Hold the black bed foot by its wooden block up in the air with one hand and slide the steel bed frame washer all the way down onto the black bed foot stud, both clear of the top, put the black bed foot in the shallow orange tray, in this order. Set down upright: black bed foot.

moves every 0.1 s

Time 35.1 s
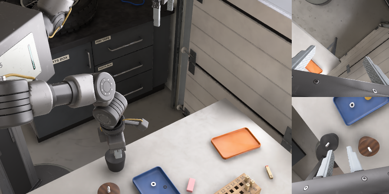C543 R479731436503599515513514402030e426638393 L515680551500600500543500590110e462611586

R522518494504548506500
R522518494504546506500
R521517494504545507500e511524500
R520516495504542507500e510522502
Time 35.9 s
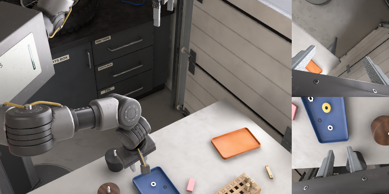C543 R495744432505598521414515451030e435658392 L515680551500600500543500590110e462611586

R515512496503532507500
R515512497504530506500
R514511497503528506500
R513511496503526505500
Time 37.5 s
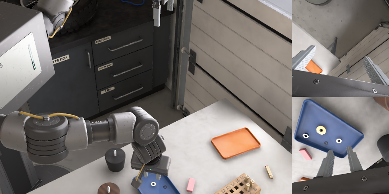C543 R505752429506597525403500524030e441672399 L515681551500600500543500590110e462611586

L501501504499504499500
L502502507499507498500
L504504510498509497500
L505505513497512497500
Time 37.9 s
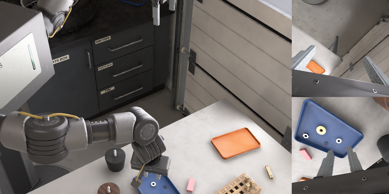C543 R505752429506597525403500524030e441672399 L517682554503600498552501586110e462612589

L505507515497515496500
L506509517497517495500
L506511518497520494500e491510525
L506513518496523493500e490512528
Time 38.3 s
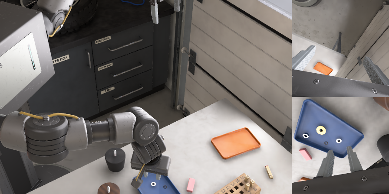C543 R505752429506597525403500524030e441672399 L519685561508599492571500570110e459616598

L506515517496525491500e489515531
L507517516495527490500e490520533
L507520514495530488500e490524534
L507522510495532487500e490527534
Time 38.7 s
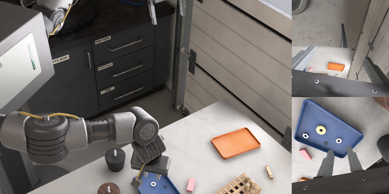C543 R505752429506597525403500524030e441672399 L522693567517597481592491538110e455623611

L506524505496533485500e491531534
L505525500496534483500e492535533
L504526495496535481500e493539532
L503532494496534482500e496544530
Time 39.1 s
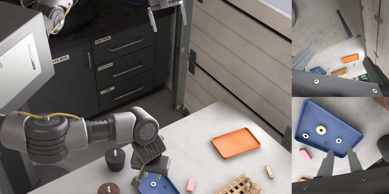C543 R505752429506597525403500524030e441672399 L524703566526590465595470494110e452636623

L501540494496533483500e499549526
L499546492497532484500e502552522
L497547487497532484500e504554518
L494547479497533482500e505556514
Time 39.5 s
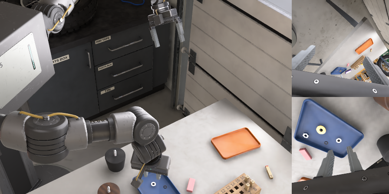C543 R505752429506597525403500524030e441672399 L523721563526582449575449457110e452656632

L492546471496533480500e507558508
L490545463496533479500e509559504
L489541457496532478500
R500500500 L487538451496532476500e512556494
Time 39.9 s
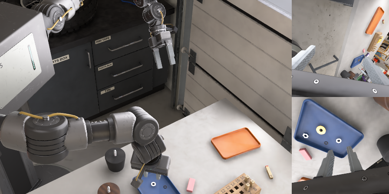C543 R505752429506597525403500524030e441672399 L519738548522572434532431436110e456679634

L485533446495532474500e513554489
L482528441494531473500e514550485
L479525438494530473500e515549481
L477519436494528472500e516546477
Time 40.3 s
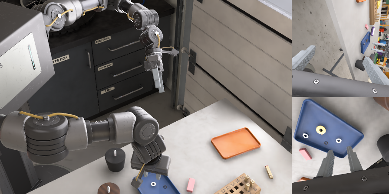C543 R505752429506597525403500524030e441672399 L512749524515559421478424439110e461700629

L475514436493527472500e516542474
L472510437493526472500e515539472
L471505439492524472500e515536470
L470501441492522473500e515532469
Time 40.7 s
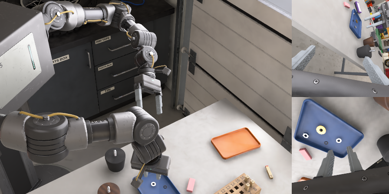C543 R505752429506597525403500524030e441672399 L502753499507547412433437461110e468716618

L469498444492521474500e514528468
L469496447492519474500e513524468
L469494452492517476500e512521469
L469493457493516477500e512518470
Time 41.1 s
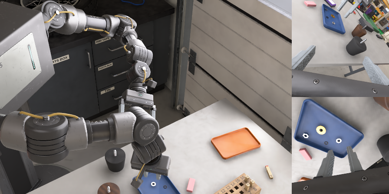C543 R505752429506597525403500524030e441672399 L490751479498537407408462487110e474726605

L471492462493514479500e510515472
L473492466494513481500e509513474
L475492471494511484500e508511476
L478493476495509486500e506508480
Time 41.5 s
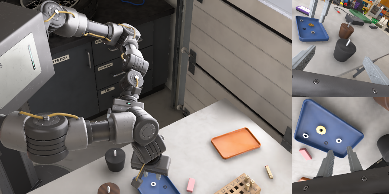C543 R505752429506597525403500524030e441672399 L480748466490531405401486505110e477732594

L481494480495508488500e505506483
L485494484496506490500e504504486
L489497489497504493500
L493497493498503496500
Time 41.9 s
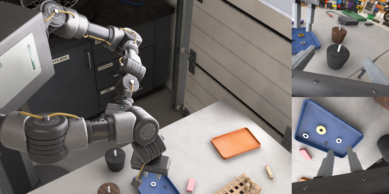C543 R505752429506597525403500524030e441672399 L474746460487528405401499513110e479734589

L496499497
hold
hold
R501509503 L499511493
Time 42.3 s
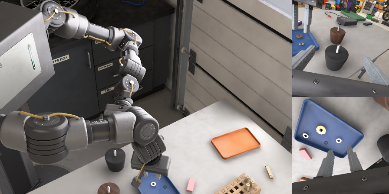C543 R505752429506597525403500524030e441672399 L474746459486527405401500514110e479734588

R502518505 L500522485
R503525507 L500530480
R504524506 L500529479
R502519505 L498523481
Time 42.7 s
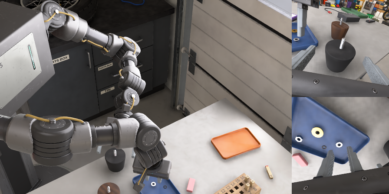C543 R506761432506597525403500524030e442678402 L474757452486527405401500515110e477740581

R501514502 L498514482
R500510500 L498508484
R500508500 L498506485
R500505500 L498504491
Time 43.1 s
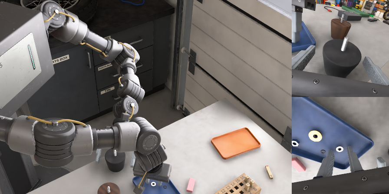C543 R506765432506597525403500524030e443681403 L473761445486527405401500515110e476744575

L499502496
hold
hold
hold
R500500500500500500470 L500500500500500499460
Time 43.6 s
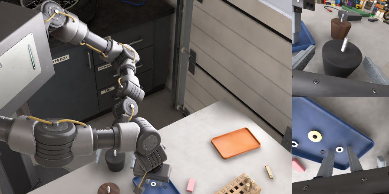C543 R506766432506597525403500524030e443681403 L473761445486527405401500514110e476745574

L500500500500500499460
L500500500500500500460
L500499500500500500460
L500499500500500500460
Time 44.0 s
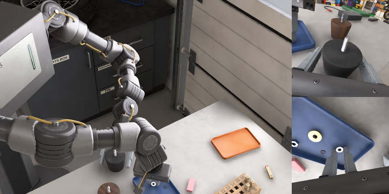C543 R506766432506597525403500524015e443681403 L473761445486527405401500514075e476744574

L499500500500500500460
L499500500500500500490
L499500500500500500490
R499495500 L500494500500500500490
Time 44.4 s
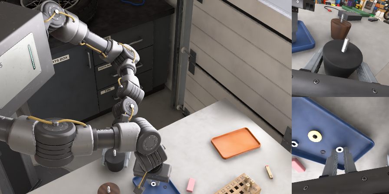C543 R506766432506597525403500524015e443681403 L473761445486527405401500514067e476744574

R499485500 L500483500
R500474500 L502470499
R500466500 L505463498
R500461501e498472501 L515466494
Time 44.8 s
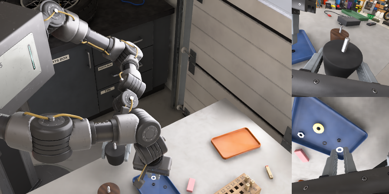C543 R506755432506597525403500524015e442676402 L474750444486527405401500514067e480741573

R499459501e497469501 L529475489
R499458502 L539486484
R498458504500499500500 L543493482
R498457505 L543495481
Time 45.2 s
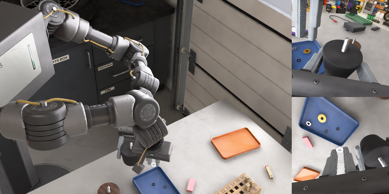C543 R506739433507597525403501523015e441664402 L489745438486527405401500515067e486734567

R498456506e496469510 L542496482501499499500
R498461508500499501500e495471511 L536497485
R497471511e496477510 L528498489
R496485512e499489506 L518498493
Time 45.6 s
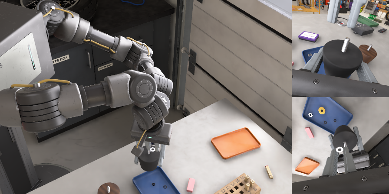C543 R505725437506597525403500523015e439653406 L502744433487528405401501514067e491729558

R497499510e500499501
R498505506 L502500499
R499504503
R500501501
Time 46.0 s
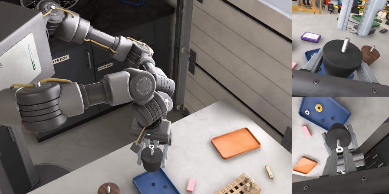C543 R504726439505597525403500522015e439653406 L504744432487528405401501514067e491728557

hold
hold
R500505500
R501510501
R501510501
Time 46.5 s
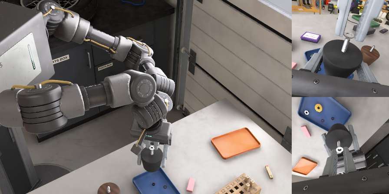C543 R505728439505597525403500522015e440654406 L504744432487528405401501514067e491728557

hold
R500502500
R499502500
hold
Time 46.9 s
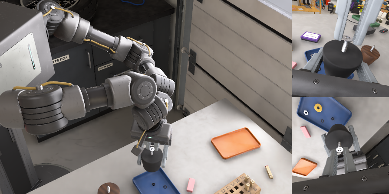C543 R505729439505597525403500522015e440655406 L504744432487528405401501514067e491728557

hold
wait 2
R499500500
hold
R500501500
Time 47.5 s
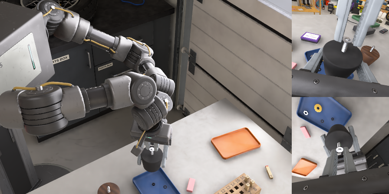C543 R505729439505597525403500522015e440656406 L504743432487528405401501514067e491728557

R500501500
R500502500
hold
hold
